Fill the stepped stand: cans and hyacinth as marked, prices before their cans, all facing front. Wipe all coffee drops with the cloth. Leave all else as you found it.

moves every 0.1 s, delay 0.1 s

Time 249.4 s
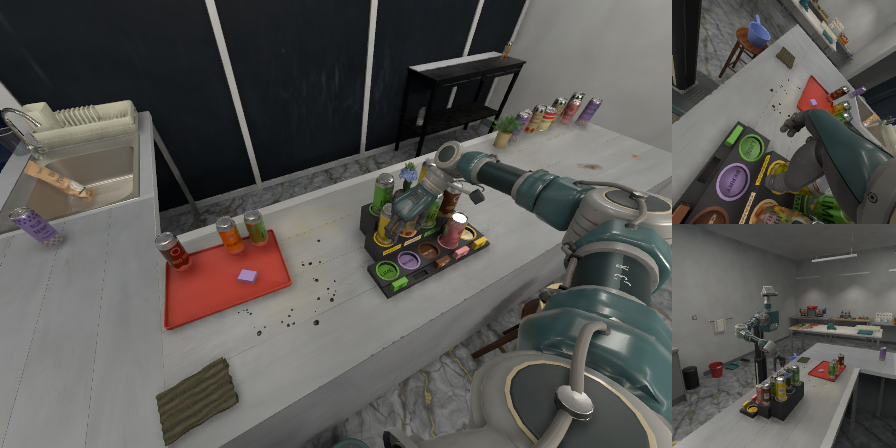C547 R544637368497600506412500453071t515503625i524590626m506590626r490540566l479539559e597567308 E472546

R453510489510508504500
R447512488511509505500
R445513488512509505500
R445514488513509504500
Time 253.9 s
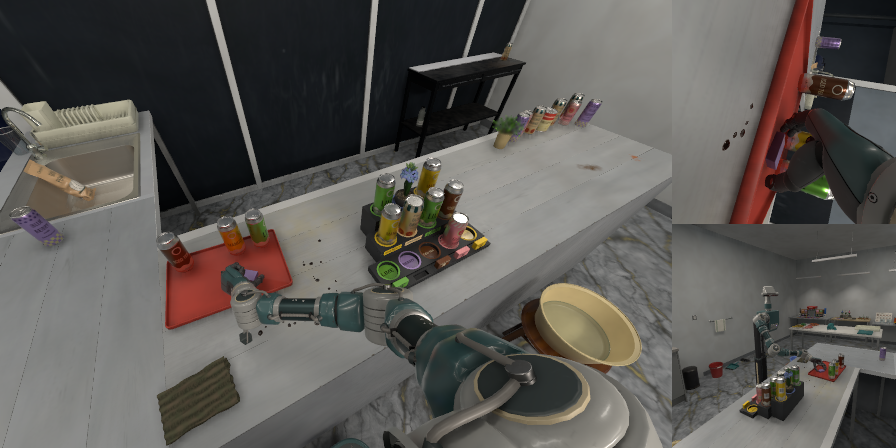C547 R431675357513557581401500516071t515503625i524590626m506590626r490540566l479539559e527623303 E472546

Rt500506500i500494500m500493500
Rt500511500i500489500m500488500
Rt500510500i500489500m500488500
Rt500510500i500489500m500487500
Rt500509500i500489500m500494500
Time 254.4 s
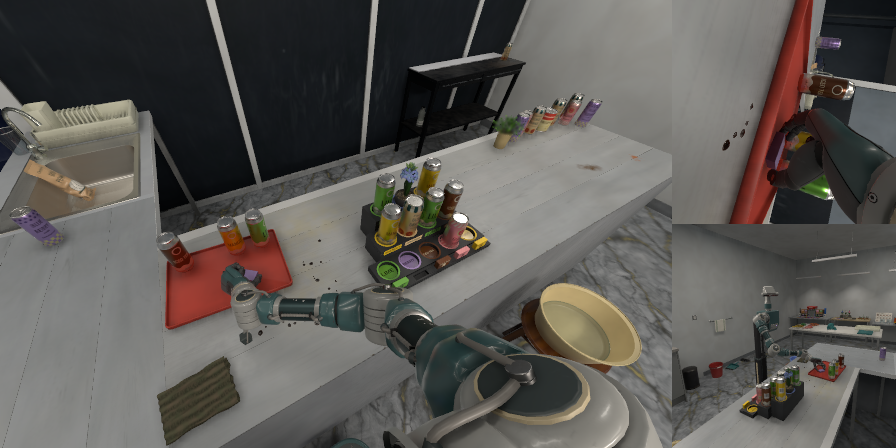C547 R431675357513557581401500516052t515513625i524580626m506579626r490540566l479539559e527623303 E472546

Rt500501500i500499500m500494500
Rt501502499i500498499m500498499
Rt501509498i499495498m500496498r500500498l500500498
Rt501515498i499492499m500495498r500500497
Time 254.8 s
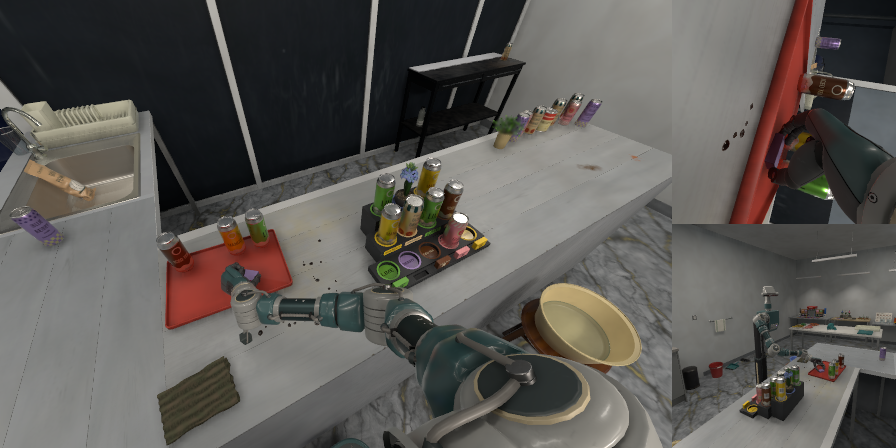C547 R431675357513557581401500516045t515514625i524576625m506573626r490540566l479539559e527623303 E472546

Ri499493499m500494498l501500497
Rt501515498i500492499m500492498r500500497
Rt501515498r500500497l501501498
Rl500500498
